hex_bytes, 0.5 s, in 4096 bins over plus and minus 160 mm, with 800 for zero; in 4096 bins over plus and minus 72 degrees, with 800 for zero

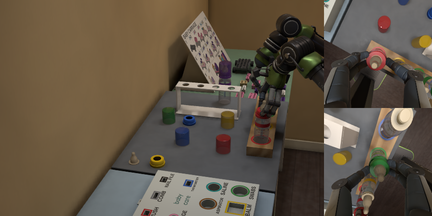R 351 686 1503, 3 100 2, 99 -3 16, 35, tips 0 -24 143, 12 27 146, -12 28 146. L 303 680 1318, -31 95 -8, -12 5 99, 34, tips 0 23 143, 12 -27 146, -12 -29 146. Base. Camera 831, -2 45 89, 100 5 0

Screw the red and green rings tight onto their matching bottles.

800800800800800800D878008008008008008008008008007B68118E487F7F3685D8A800800800800800800800800800800800800
